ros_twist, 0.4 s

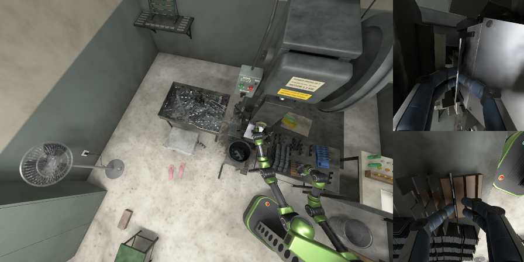R 545 245 755, -7 8 -99, -89 -45 3, 12, tips 0 -16 145, 12 14 147, -12 14 146. L 716 807 802, 90 29 -33, -32 -10 -94, 0, tips 0 6 144, 12 -7 145, -12 -7 146. Base. Camera -38 898 2167, 21 27 -94, 61 -79 -9

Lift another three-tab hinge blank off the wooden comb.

right_twist: {linear: {x: 0.000, y: 0.000, z: 0.000}, angular: {x: 0.00, y: 0.00, z: 0.00}}
right_gripper: {position: 0.008}
right_thumb: {thumb_x: 0.000, thumb_y: 0.010, thumb_z: 0.000}
right_index: {index_x: 0.000, index_y: -0.008, index_z: 0.000}
right_middle: {middle_x: 0.000, middle_y: -0.003, middle_z: 0.000}
left_twist: {linear: {x: 0.000, y: 0.000, z: 0.000}, angular: {x: 0.00, y: 0.00, z: 0.00}}
left_gripper: {position: 0.000}
left_thumb: {thumb_x: 0.000, thumb_y: 0.010, thumb_z: 0.008}
left_index: {index_x: 0.000, index_y: -0.009, index_z: 0.007}
left_middle: {middle_x: 0.000, middle_y: -0.012, middle_z: 0.008}
cmd_vel: {linear: {x: 0.000, y: 0.000}, angular: {z: 0.000}}
